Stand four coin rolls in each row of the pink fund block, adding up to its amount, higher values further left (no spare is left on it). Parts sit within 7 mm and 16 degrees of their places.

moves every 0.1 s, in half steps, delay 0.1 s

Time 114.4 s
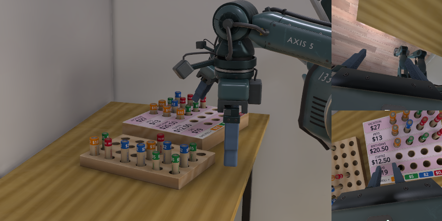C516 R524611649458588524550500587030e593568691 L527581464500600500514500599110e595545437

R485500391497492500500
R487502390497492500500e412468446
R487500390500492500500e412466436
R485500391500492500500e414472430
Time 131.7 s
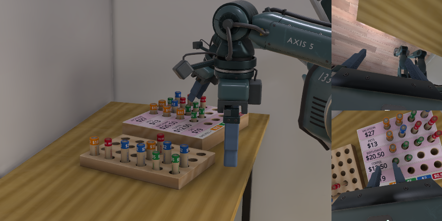C516 R520611655460588527556500583033e596570692 L527581464500600500514500599110e595545437

R463496392500490500500e406468459
R462498391500490500500e408470452
R462500391498490501500
R464500389498488501500
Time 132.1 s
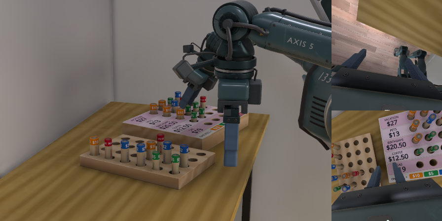C516 R513611632458588524550500587033e576563682 L527581464500600500514500599110e595545437

R465502391499488498500
R465502391499490498500
R464504389498490501500e428486419
R465508391498490501500e436488416
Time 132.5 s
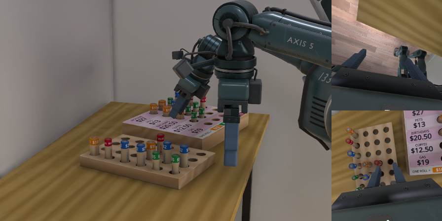C516 R505611609457588521543500590033e559560666 L527581464500600500514500599110e595545437

R469518403500490500500
R474530422500492500500
R484534452
R494534479
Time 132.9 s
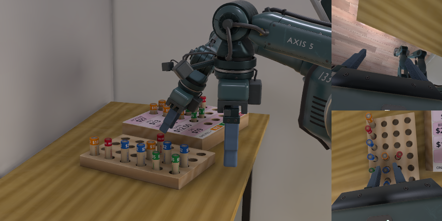C516 R500615594456588519539499592033e551561654 L527581464500600500514500599110e595545437

R499526496
hold
R500504500
hold
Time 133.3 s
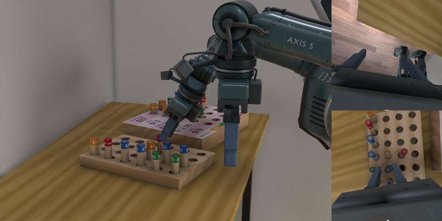C516 R499620592456588519539500592033e549564652 L527581464500600500514500599110e595545437

hold
R501516502
R503532500
R503540500
R503538500
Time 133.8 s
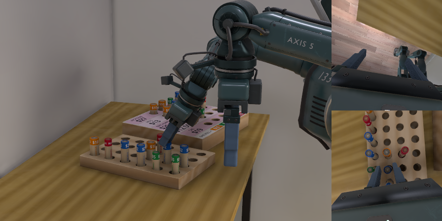C516 R500624592456588519539500592033e549565652 L527581464500600500514500599110e595545437

R502526499
R500514500
hold
R500502500
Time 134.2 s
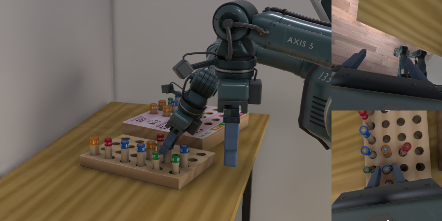C516 R500629592456588519539500592033e548568652 L527581464500600500514500599110e595545437

R500500500500500500467
hold
hold
hold
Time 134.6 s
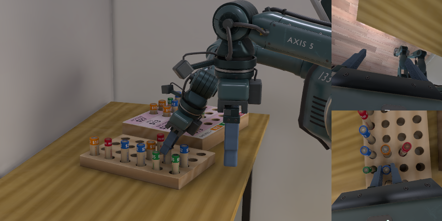C516 R500629592456588519539500592021e548568652 L527581464500600500514500599110e595545437

R500496500
R500480500
R500458500
R501434502
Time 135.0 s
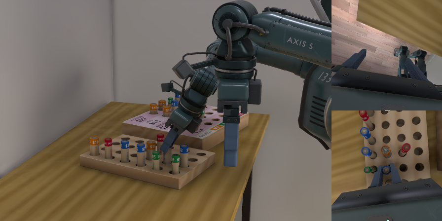C516 R500625592456588519538500592020e548567652 L527581464500600500514500599110e595545437

R504420512e518456514
R513424540500502500500e531458534
R524434567500506500500
R531454587500508500500
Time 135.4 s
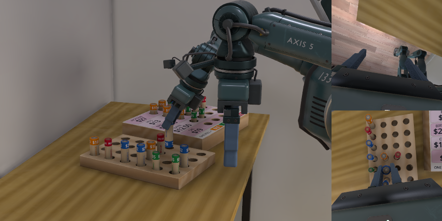C516 R503610600456588519540500592020e554559659 L527581464500600500514500599110e595545437

R534470597500508500500
R535482602500508500500
R537488602500508500500
R537492602503508500500e578510569
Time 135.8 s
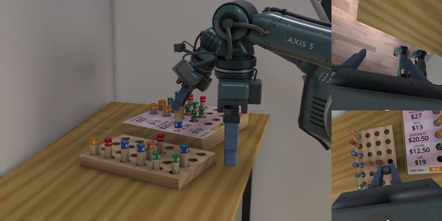C516 R510605621457588521545501589020e568560675 L527581464500600500514499599110e595545437

R537494602503508500500e581514564
R537498602502510499500e585518559
R535498602500510500500
R535498602500508500500
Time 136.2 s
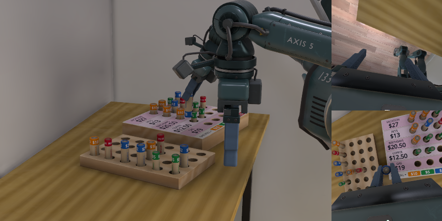C516 R517605640458588524550500587020e582563685 L527581464500600500514500599110e595545437

R536498601500508500500
R536498601502508499500
R537500602502508499500
R537500602500508500500
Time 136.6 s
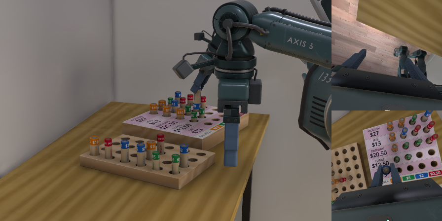C516 R525605661460588526555500584020e600570694 L527581464500600501514499599110e595545437

R537500602500510500500
R536504603501510502500
R535512599502508499500
R530524580502506499500
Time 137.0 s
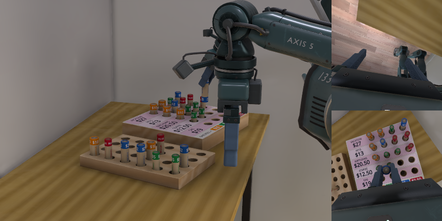C516 R533606685462588528560500580020e621579696 L527581464500600500514500599110e595545437

R521532557
R510534530500504500500
R504528512500502500500
R500516500
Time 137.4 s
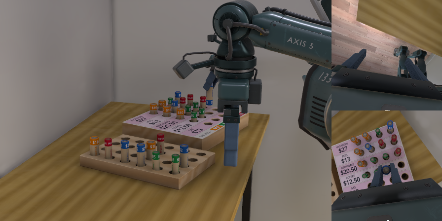C516 R536612693463588530562500578020e627581696 L527581464500600500514500599110e595545437

R500506497
hold
hold
R500512500
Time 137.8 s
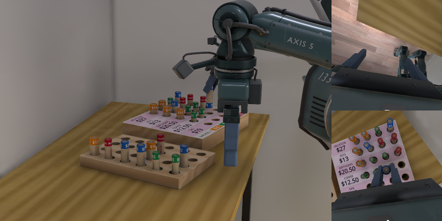C516 R536614693463588530562500578020e627582696 L527581464500600500514500599110e595545437

R501528502
R501534502
R502534499
R502540499
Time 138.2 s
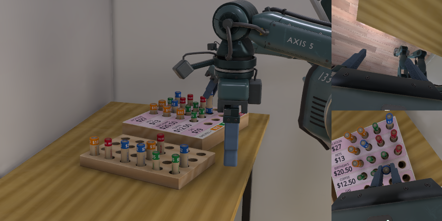C516 R536620693463588530562500578020e628582696 L527581464500600500514500599110e595545437

R502548499
R500540500
R502526499
R502512499
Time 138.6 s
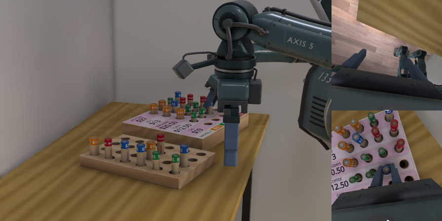C516 R536629693463588530562500578020e629583695 L527581464500600500514500599110e595545437

hold
hold
R500500500500500500512
hold
hold
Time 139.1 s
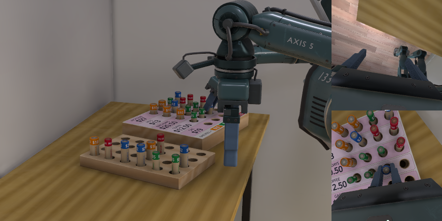C516 R536629693463588530562500578023e629583695 L527581464500600500514500599110e595545437

R500500500
R500496500
R500478500
R498458497
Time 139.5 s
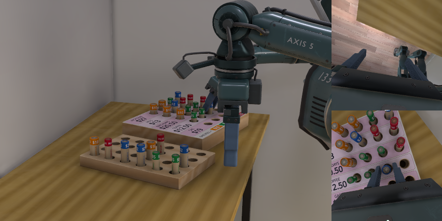C516 R536628693463588530562500578032e629583695 L527581464500600500514500599110e595545437

R491442484500498500500
R482434466500496500500
R468442439500494500500
R458458414500492500497
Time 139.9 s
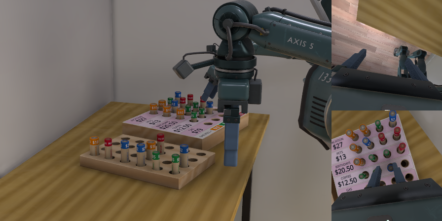C516 R535618690462588529561500579032e626581696 L527581464500600500514500599110e595545437

R452474401500492500500e416464498
R451484399500490500500e414458492
R452490401500490500500
R452494401500490500500
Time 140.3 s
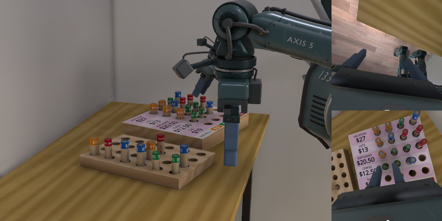C516 R524611668460588527555500583029e604572695 L527581464500600500514500599110e595545437

R450498397498490501500
R450500397498490501500
R450500397498490501500e406470456
R451500399499490498500e413468451
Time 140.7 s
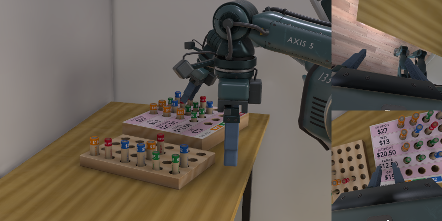C516 R513610647458588524550500587029e584566687 L527581464500600500514500599110e595545437

R451500399500490500500
R451502399498490501500
R453506398498490501500
R453512402500490500500
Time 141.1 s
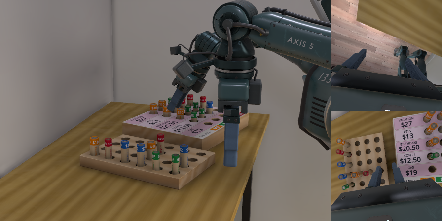C516 R503611625457588521543500590029e566562674 L527581464500600500514500599110e595545437

R461524419500490500500
R471534442
R484536469498496501500
R496532488e492508493
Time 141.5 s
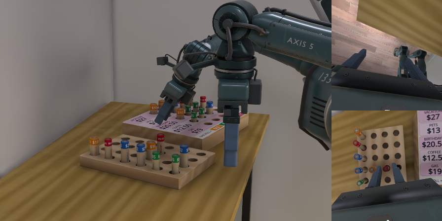C516 R496616610456588519539500592029e556564664 L527581464500600500514500599110e595545437

R500518500
hold
hold
hold
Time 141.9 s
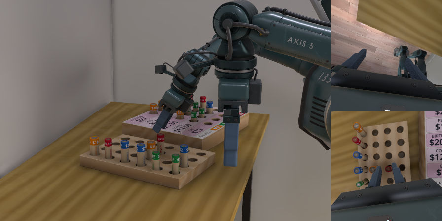C516 R495619609456588518538500593029e556565664 L527581464500600500514500599110e595545437

R501518502
R501536502
R501546502
R501540502
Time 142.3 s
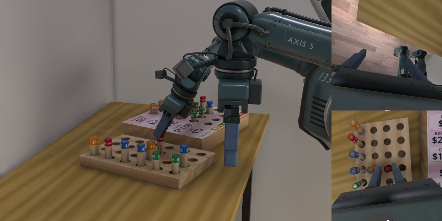C516 R495625610456588518538500593029e556568664 L527581464500600500514500599110e595545437

R500530500
R500516500
hold
hold
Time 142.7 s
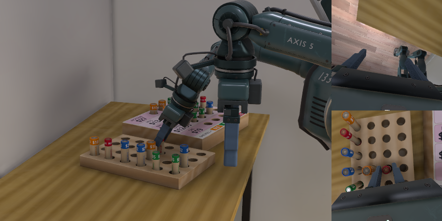C516 R495629610456588518538500593029e555570664 L527581464500600500514500599110e595545437

R500500500500500500470
hold
hold
hold
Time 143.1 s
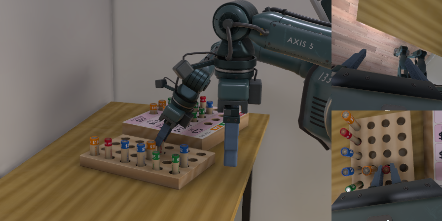C516 R495629610456588518538500593018e555570664 L527581464500600500514500599110e595545437

R500496500
R500480500
R500456500
R502434503
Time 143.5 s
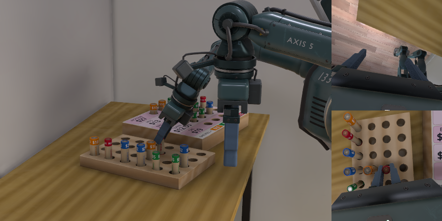C516 R495627610456588518538500593018e556569665 L527581464500600500514500599110e595545437

R504418512500502500500
R517418535500504500500e531460524
R529426561500506500500
R542446581500506500500
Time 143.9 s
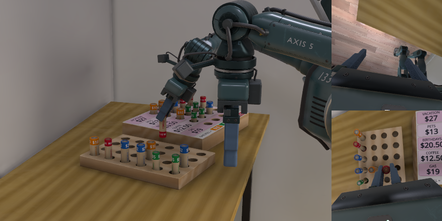C516 R499609616456588519540500592018e562561670 L527581464500600500514500599110e595545437

R546462593500508500500
R548478597500510500500
R549486598502510499500
R551492600502508499500
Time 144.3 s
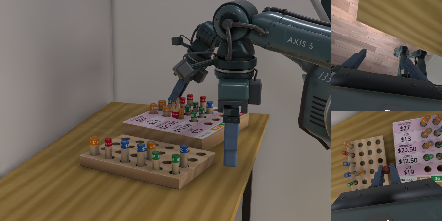C516 R509603636457588521545501589018e578562683 L527581464500600500514499599110e595545437

R550494603502508499500e593518550
R551496600500510500500
R549498598500510500500
R551500600502508499500
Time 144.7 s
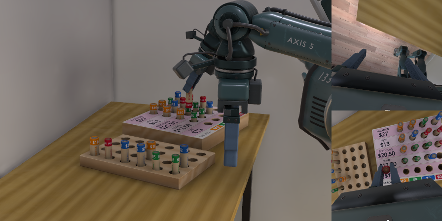C516 R520603657459588524551501586018e598568693 L527581464500600500514500599110e595545437

R552500601503508500500
R551498600501510502500
R551498600500510500500
R549498598502508499500
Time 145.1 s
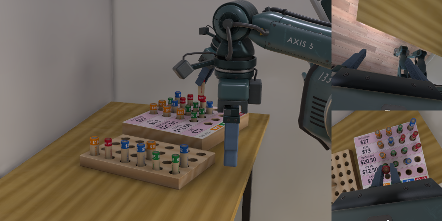C516 R529603676460588526555501583018e612575696 L527581464500600500514500599110e595545437

R549500598502508499500
R549504598500510500500
R547512595500510500500
R534534567
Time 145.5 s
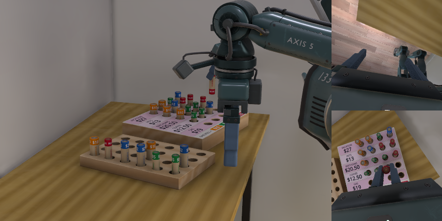C516 R541604699462588529561501579018e630583695 L527581464500600500514500599110e595545437

R519552535e533524490
R508550514502502499500
R502534503
R500520497500500500500
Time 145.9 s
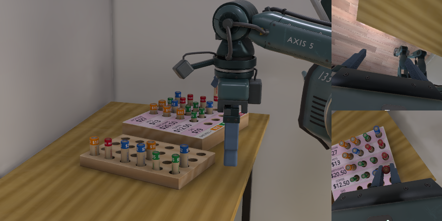C516 R543613704463588530562500578018e635586694 L527581464500600500514500599110e595545437

R499506498
hold
hold
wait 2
R500514500
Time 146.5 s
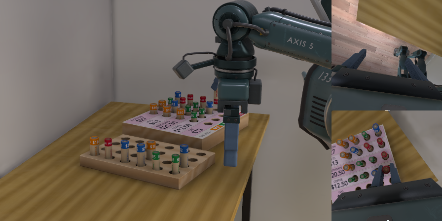C516 R543614704462588530562500578018e636586694 L527581464500600500514500599110e595545437

R500530503
R500536503
R500534500
R502540499
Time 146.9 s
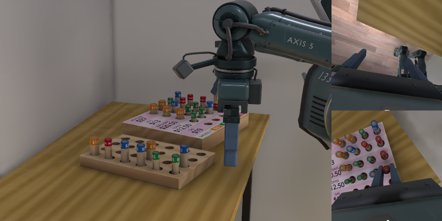C516 R543620704462588530562500578018e637587693 L527581464500600500514500599110e595545437

R502546499
R500542500
R500526500
R500512500
